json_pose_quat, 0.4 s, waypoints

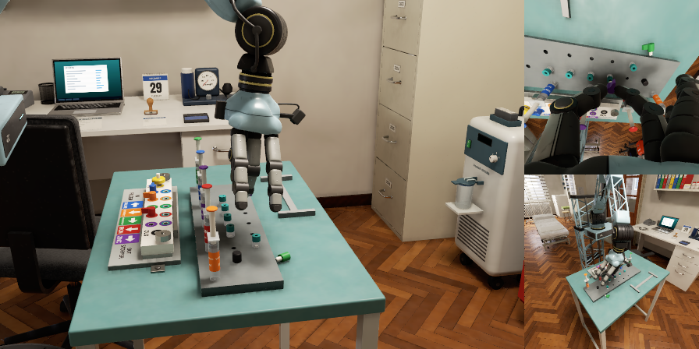R 606 -336 115, -17 -6 -98, 1 -100 6, 10, tips 0 -19 176, 30 111 168, 0 14 179, -30 114 165. Camera 395 -1228 466, 25 91 -34, 96 -27 -1
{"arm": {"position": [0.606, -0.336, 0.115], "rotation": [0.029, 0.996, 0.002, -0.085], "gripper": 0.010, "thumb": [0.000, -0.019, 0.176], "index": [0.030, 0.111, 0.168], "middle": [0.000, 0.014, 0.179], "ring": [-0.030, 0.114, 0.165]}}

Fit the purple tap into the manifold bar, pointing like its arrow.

{"arm": {"position": [0.534, -0.315, 0.176], "rotation": [-0.003, 0.951, -0.295, -0.090], "gripper": 0.000, "thumb": [0.000, -0.015, 0.175], "index": [0.030, 0.110, 0.168], "middle": [0.000, 0.007, 0.176], "ring": [-0.030, 0.110, 0.168]}}
